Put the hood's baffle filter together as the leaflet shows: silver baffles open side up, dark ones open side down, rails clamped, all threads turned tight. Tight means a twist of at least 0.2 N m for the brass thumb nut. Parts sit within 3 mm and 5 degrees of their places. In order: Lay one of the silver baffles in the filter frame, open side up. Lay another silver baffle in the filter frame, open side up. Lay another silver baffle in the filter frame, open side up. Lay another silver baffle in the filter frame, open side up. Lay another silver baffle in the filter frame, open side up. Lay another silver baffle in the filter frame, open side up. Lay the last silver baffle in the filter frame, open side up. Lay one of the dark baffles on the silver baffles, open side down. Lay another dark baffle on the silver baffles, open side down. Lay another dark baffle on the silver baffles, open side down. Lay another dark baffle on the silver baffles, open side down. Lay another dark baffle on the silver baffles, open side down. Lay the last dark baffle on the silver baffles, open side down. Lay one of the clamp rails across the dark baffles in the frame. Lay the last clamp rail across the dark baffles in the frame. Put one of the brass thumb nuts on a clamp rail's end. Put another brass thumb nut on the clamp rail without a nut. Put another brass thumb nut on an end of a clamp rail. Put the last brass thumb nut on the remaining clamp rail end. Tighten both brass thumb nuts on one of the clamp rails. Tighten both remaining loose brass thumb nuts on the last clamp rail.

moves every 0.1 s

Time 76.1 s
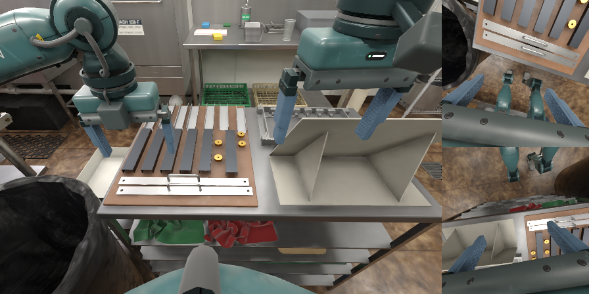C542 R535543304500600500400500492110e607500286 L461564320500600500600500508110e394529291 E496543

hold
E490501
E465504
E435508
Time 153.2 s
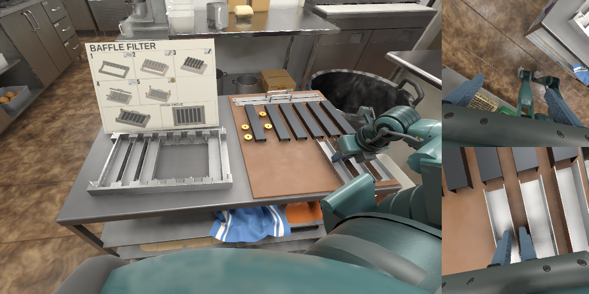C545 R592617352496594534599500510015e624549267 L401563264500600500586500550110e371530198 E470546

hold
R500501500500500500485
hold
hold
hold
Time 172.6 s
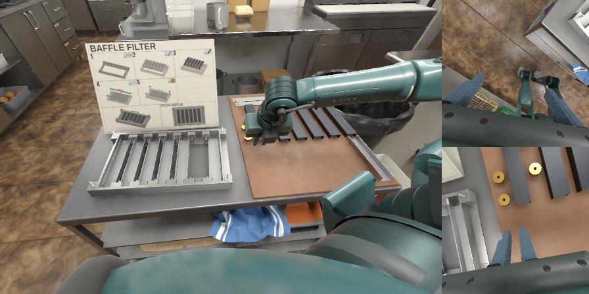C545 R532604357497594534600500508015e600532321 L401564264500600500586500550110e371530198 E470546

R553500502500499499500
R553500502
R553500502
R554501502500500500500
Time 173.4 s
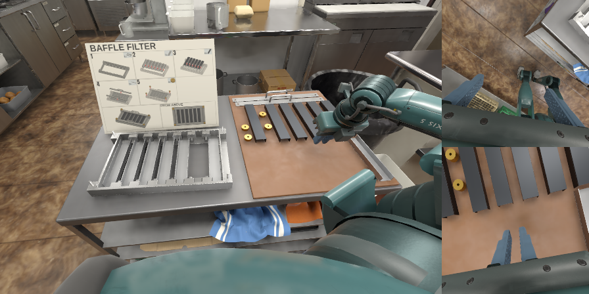C545 R578604359497594534600500509015e622547281 L401563263500600500586500550110e371530198 E470546

R553500502500499500500e504507470
R553500502e502506476
R552500502e501504482
R552500502e500504487
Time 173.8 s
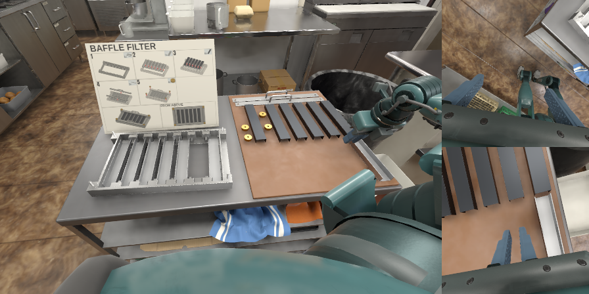C545 R601604360496594534599501510015e623550270 L401564264500600500586500550110e371530198 E470546

R552500502e500502490
R547500501e500501494
R536500501500499499500e500501497
R523500501
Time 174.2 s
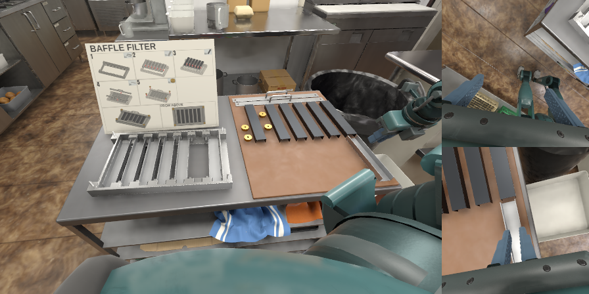C545 R619604360496594534599500511015e623550267 L401564263500600500586500550110e371530197 E470546

R510499501
hold
R500500500
hold
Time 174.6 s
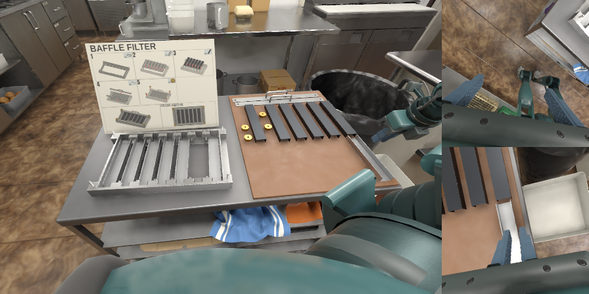C545 R620604360496594534599500511015e623550267 L401564264500600500586500550110e371530197 E470546

R500504498
R500513493
R501521491
R501524492
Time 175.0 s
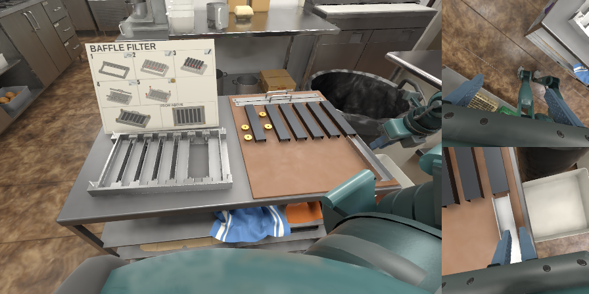C545 R620610358496594534599500511015e623551265 L401564264500600500586500550110e371530198 E470546

R501523495e499506497
R501520498e499506499
R500515500e499505501
R499507500
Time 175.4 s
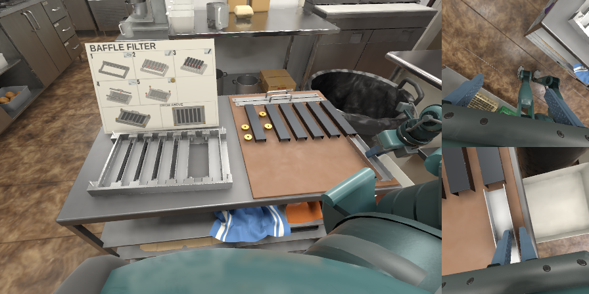C545 R621617357496594534599500511015e623553265 L401563264500600500586500550110e371530198 E470546

hold
hold
R500501500500500500485
hold
hold
